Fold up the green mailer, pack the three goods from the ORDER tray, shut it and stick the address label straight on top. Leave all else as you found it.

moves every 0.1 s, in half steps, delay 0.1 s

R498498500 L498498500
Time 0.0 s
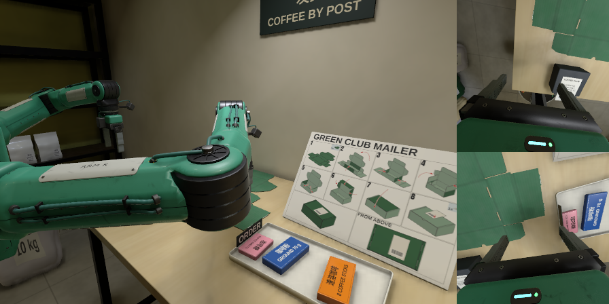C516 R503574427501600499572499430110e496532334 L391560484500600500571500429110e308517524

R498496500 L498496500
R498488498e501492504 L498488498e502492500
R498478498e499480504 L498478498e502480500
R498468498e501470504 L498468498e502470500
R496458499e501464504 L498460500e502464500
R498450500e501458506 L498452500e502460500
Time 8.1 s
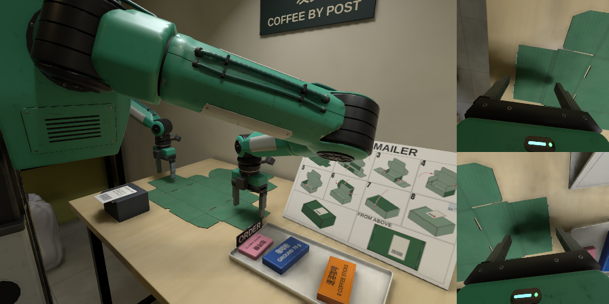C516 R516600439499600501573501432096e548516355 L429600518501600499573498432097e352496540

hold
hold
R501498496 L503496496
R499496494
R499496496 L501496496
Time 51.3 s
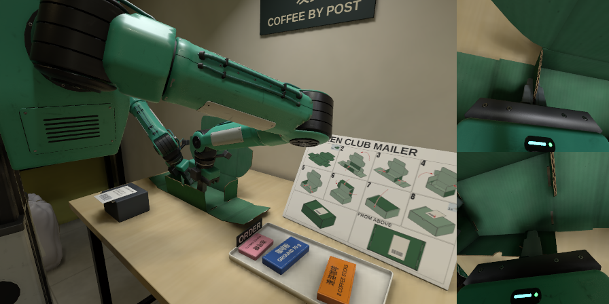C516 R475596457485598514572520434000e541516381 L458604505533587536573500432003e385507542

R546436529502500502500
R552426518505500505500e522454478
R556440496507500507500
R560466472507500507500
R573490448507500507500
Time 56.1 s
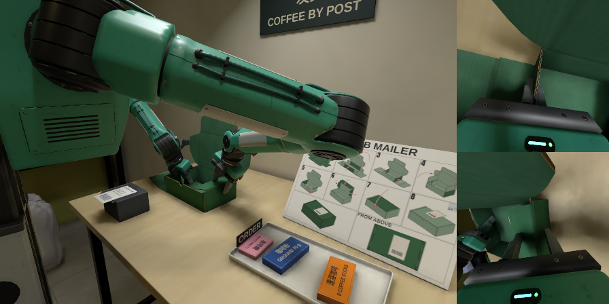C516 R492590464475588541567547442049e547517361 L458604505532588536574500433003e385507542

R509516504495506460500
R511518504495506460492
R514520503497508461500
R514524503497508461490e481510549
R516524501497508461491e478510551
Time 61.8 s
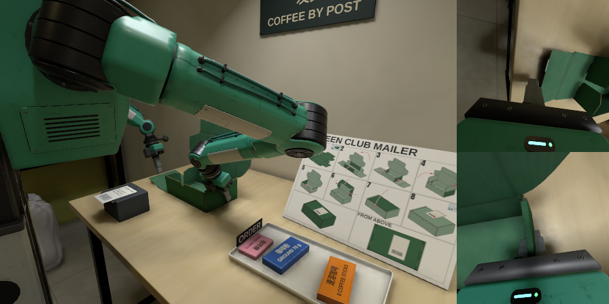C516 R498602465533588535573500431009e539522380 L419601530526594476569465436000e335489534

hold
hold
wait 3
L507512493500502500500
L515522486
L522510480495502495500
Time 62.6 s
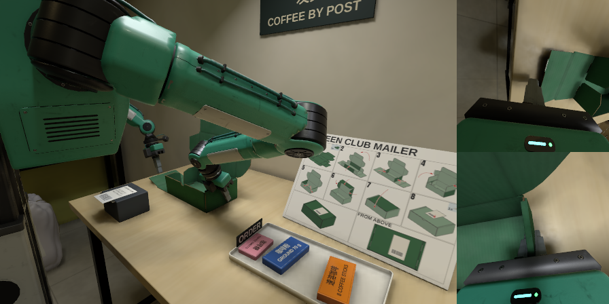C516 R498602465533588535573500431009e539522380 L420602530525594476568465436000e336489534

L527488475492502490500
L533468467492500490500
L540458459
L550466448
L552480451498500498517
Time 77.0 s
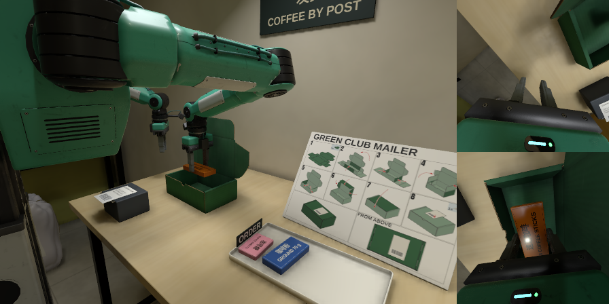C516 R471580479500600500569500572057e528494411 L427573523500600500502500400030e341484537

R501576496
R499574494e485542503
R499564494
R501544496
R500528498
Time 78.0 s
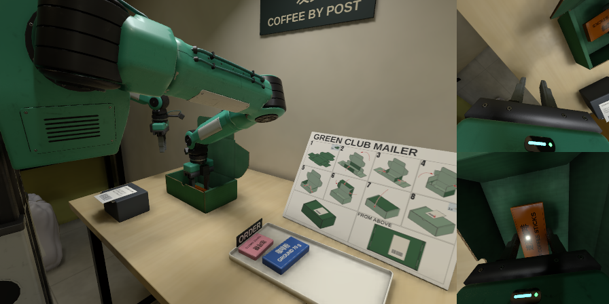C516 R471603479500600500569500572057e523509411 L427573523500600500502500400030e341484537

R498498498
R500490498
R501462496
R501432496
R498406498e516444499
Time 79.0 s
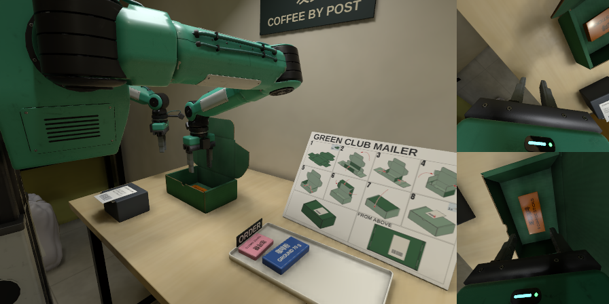C516 R474576473500600500576499565071e531492407 L427573523500600500502500400030e341484537

R572504395500550500500e563492402
R575506390500552500500
R575506390498554500500
R573508390498556502500
R573508392500554502500e538496371
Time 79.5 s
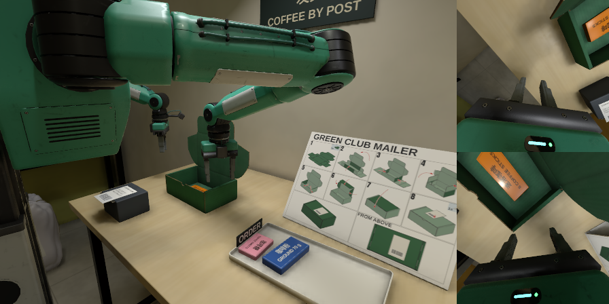C516 R495577446500600500598499522071e547490379 L427573523500600500502500400030e341484537

R575508390500554500500e528490369
R577506390498554500500
R575506390498554500500
R575506392500554500500
R575506392500554500500e485498363
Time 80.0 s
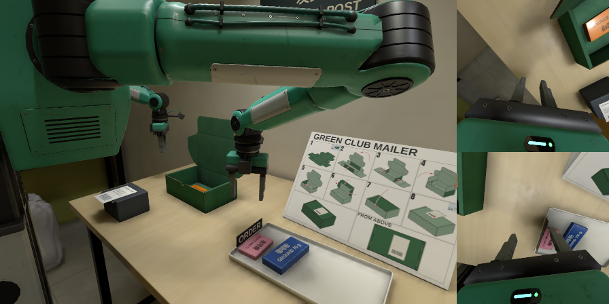C516 R516579416500600500596500470071e554489342 L427573523500600500502500400030e341485537

R575508390498554500500e476494367
R573512393498552500500e469496382
R561524414500544500500e470502407
R544536437500532498500e478510443
R525550464498518498500e493516484
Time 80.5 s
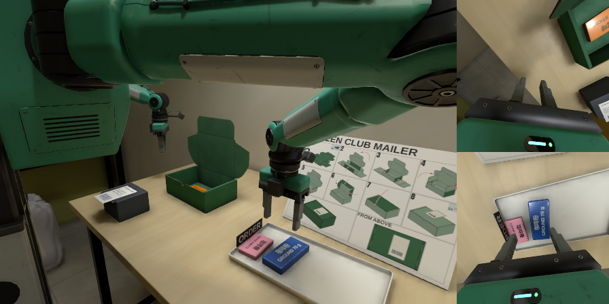C516 R535584390500600500572501431071e547488308 L427573523500600500502500400030e341484537

R508554487
R500532500
R498510500
hold
R498498498
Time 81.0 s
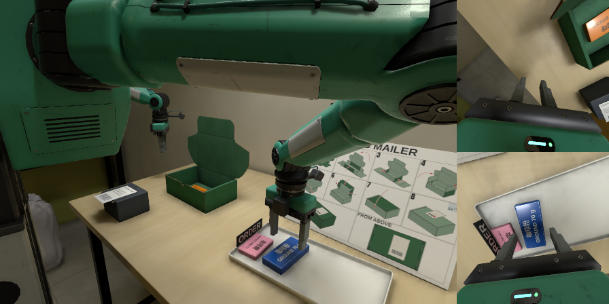C516 R537593388500600500569500427071e546492306 L427573523500600500502500400030e341484537

hold
hold
hold
R498498500
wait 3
R500520502
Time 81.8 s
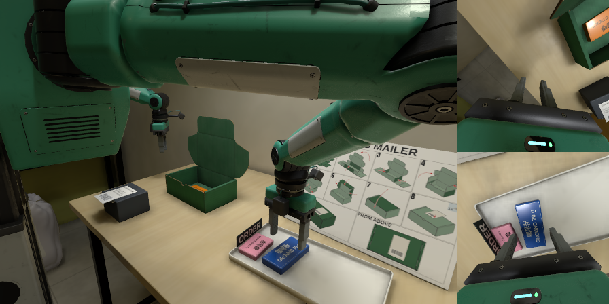C516 R537593388500600500569499427071e547492306 L427573523500600500502500400030e341484537

R502540502500498500500
R500544500
R500536500500498500496
R498522498
R498508498500500500496
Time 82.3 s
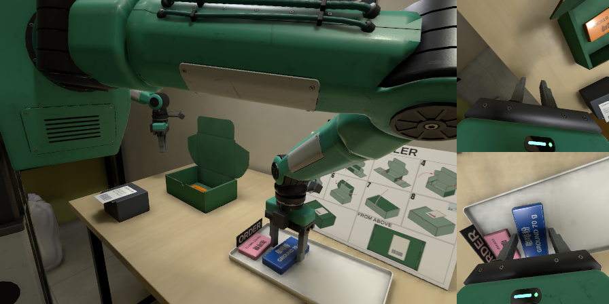C516 R537602388500600499570500428067e547496310 L427573523500600500502500400030e341484537

R498502498
R498502500502500500496
R500502500
R500502498500500500496
hold
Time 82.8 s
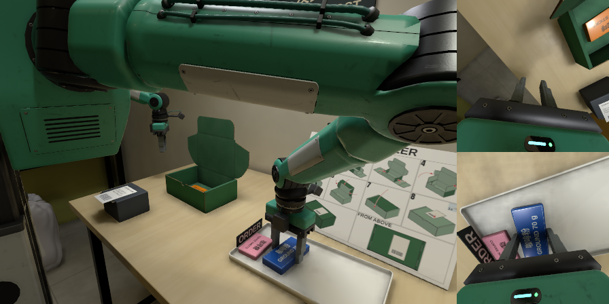C516 R537603388500600500570500428058e547497310 L427573523500600500502500400030e341484537

R498500498500500500496
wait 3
R498470500
R496438501e498472487
R493416505500498500500e499460486
R487412516500492500500e501464494
R470428539500480500500e513472531
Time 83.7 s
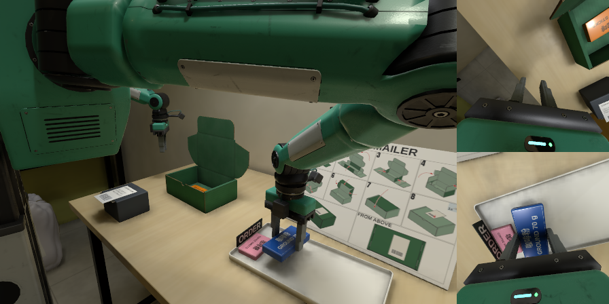C516 R537592389500600500570500429058e547492307 L427573523500600500502500400030e341484537

R453452565500468500500e524484568
R437474586500456500500
R427486598500448500500
R422490603500446500500
R421490605500446500500e512504643
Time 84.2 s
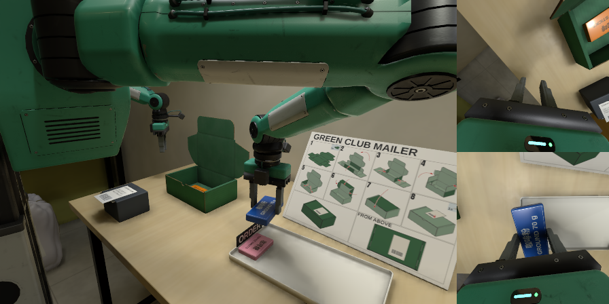C516 R523580407500600500589500455058e553489326 L427573523500600500502500400030e341485537

R422492603500448500500e502500643
R424492604502448500500e491500639
R424492602502446500500e482502631
R424490602502446500500e469502633
R424490602502448500500
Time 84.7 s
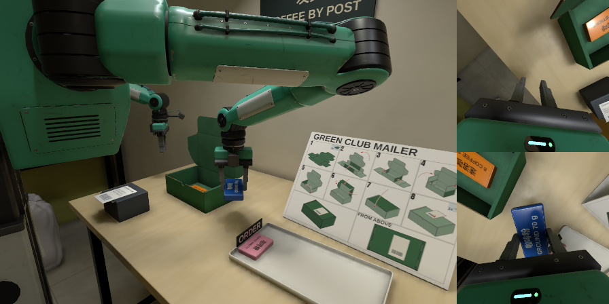C516 R502579436500600499600500505058e552489365 L427573523500600500502500400030e341484537

R424488602502448500500
R424490602500446500500
R426490602502446500500e439502611
R430492595502450500500e437502598
R438494584502456500500e438508584
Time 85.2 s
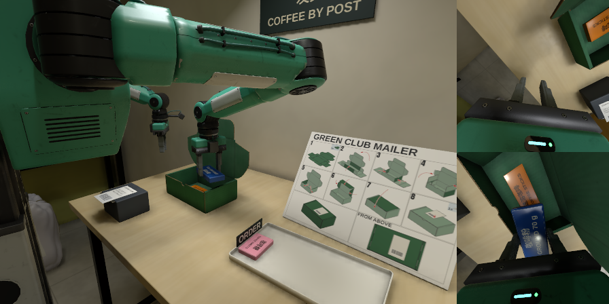C516 R481576465500600499585500553058e538490397 L427573523500600500502500400030e341484537

R456504559502470500500
R476512530502484500500
R492510509
hold
R499498496500500500500
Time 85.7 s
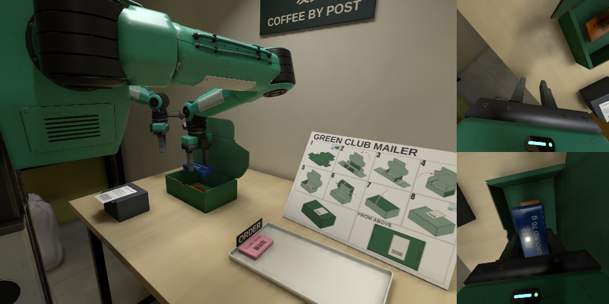C516 R471578479500600500570500572058e528493410 L427573523500600500502500400030e341484537

hold
R498502498
R500522498
R501544496
R501560496
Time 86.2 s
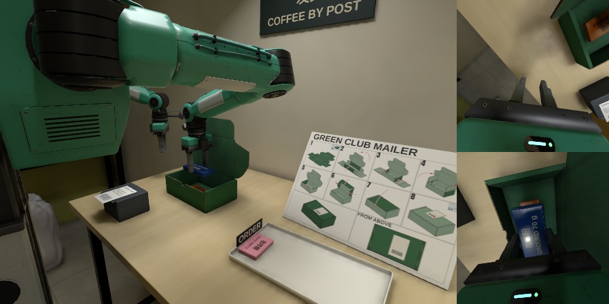C516 R471580479500600499570500572058e528494411 L427573523500600500502500400030e341484537

R501566496e487538506
R499560496e487534506
R501548496e489530504
R501534496
R500522498
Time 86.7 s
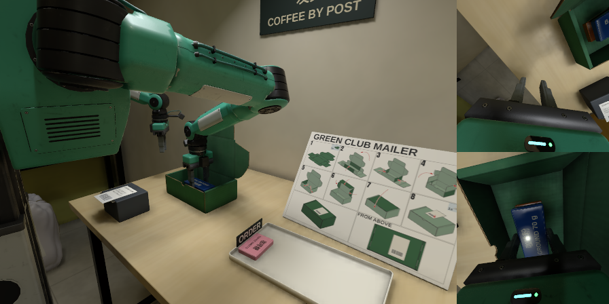C516 R471596479500600499570500572058e525504412 L427573523500600500502500400030e341484537

R498510498
hold
hold
R500502498500500500513
R500500498
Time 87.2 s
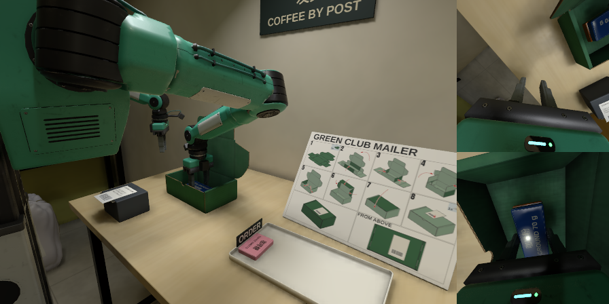C516 R471599479500600500570500572058e524506412 L427573523500600500502500400030e341484537

hold
R498490498
R498460498
R501430496
R501408492e517444495
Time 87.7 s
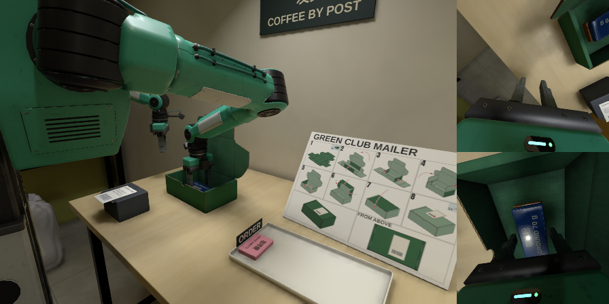C516 R471596479500600500570500572071e525504411 L427573523500600500502500400030e341484537

R505400485500500500504e523436488
R519424463500498500500e534452468
R534460435500496500505e546468448
R554488406500494500500e557480425
R564502386500492500505e562484406
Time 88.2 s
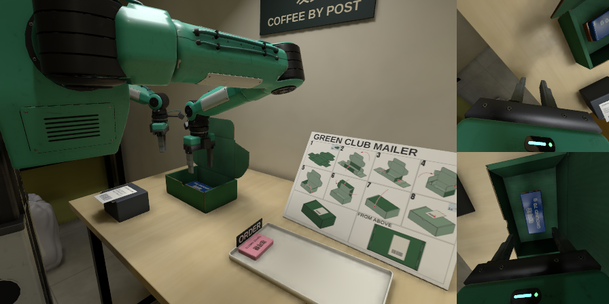C516 R475576471500600500569500573079e534490404 L427573523500600500502500400030e341484537

R567508378500492500500
R565510378498494502505
R565508380498494502500
R567508378500492500505e537484377
R569508379500492500500
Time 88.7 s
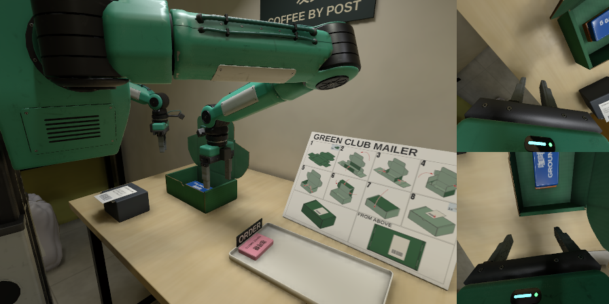C516 R493578440500600500564500577089e549487374 L427573523500600500502500400030e341484537

R567508378500492500505
R567510378498492500500
R565512382498494500503e497488363
R555524400500494500500
R541538422e485528406
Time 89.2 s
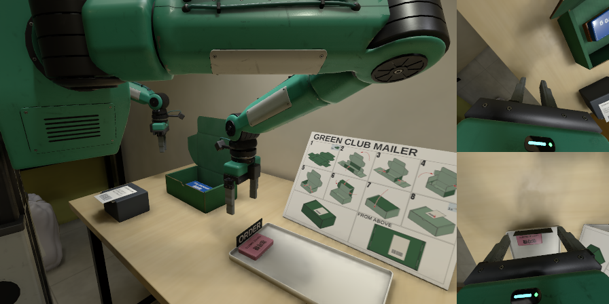C516 R512581408500600500558500582102e554483335 L427573523500600500502500400030e341484537

R524552456498498500500e491542450
R509556483
R500536498
R498512500500500498500
hold
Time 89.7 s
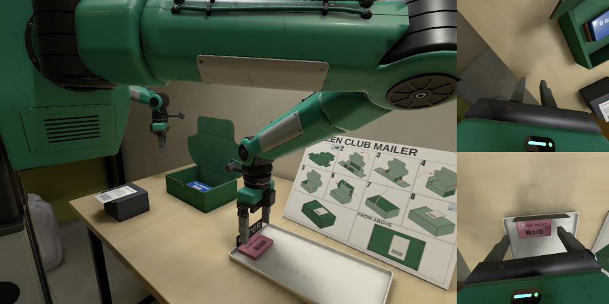C516 R518593397500600500556501583102e552491323 L427573523500600500502500400030e341484537

hold
hold
R500498500
R502510500500504500500
R504530501500514500500
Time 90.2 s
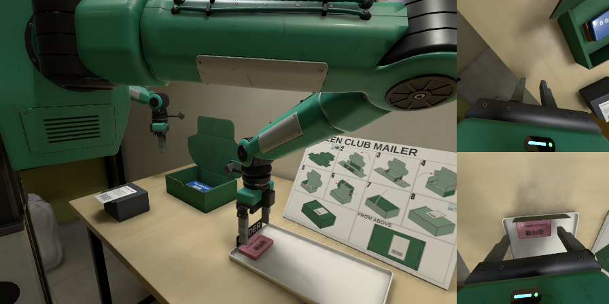C516 R518593397500600500556500583102e552491323 L427573523500600500502500400030e341484537

R504542501500516500500
R502542500
R500530498500502500496
R498514498
R498504498500500500496
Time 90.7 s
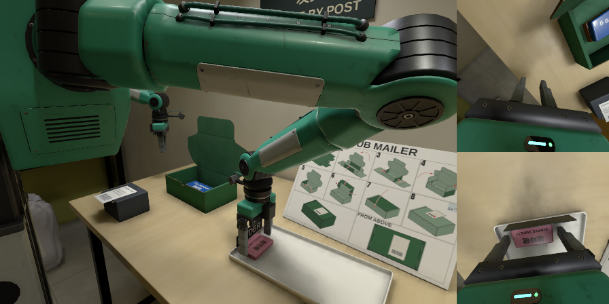C516 R519602398500600500563500578099e552497326 L427573523500600500502500400030e341484537

R498502498
R500502498500500500496
R500502498
R498500498500500498496
R498500498
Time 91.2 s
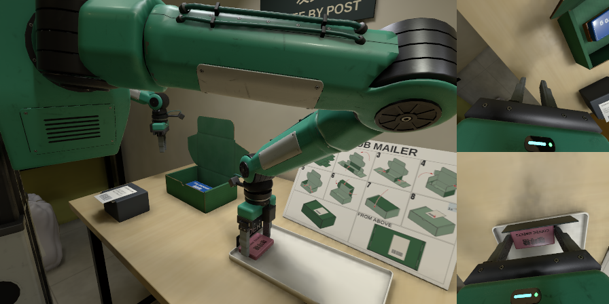C516 R519603398500600499563501578091e552498326 L427573523500600500502500400030e341484537

R498500498502500500496
hold
hold
R500470500500500500500
R498436500
